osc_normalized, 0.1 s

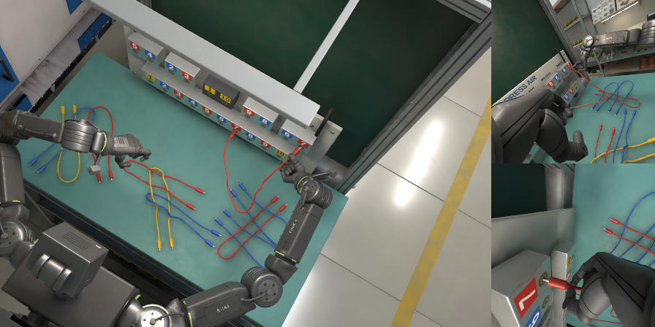R 711 -281 260, 59 81 -5, 0 -6 -100, 0, tips 15 31 90, 16 44 92, 6 38 53, -8 36 47, -18 35 42. L 413 63 354, -2 -25 -97, -78 61 -14, 14, tips 15 -20 91, 15 -58 91, 5 -37 62, -9 -34 55, -18 -33 50. Base. Camera 18 -312 1710, 38 8 -92, 49 -86 13

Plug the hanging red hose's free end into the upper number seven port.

[-0.005, -0.013, 0.014, 0.000, 0.000, 0.000, 1.00, -0.003, -0.015, 0.013, -0.003, 0.010, 0.016, 0.000, 0.000, 0.000, 0.000, 0.000, 0.000, 0.000, 0.000, 0.000, 0.000, 0.000, 0.000, 0.000, 0.000, 0.000, 0.64, 0.000, 0.000, 0.000, 0.000, 0.000, 0.000, 0.000, 0.000, 0.000, 0.000, 0.000, 0.000, 0.000, 0.000, 0.000, 0.000, 0.000, 0.000]
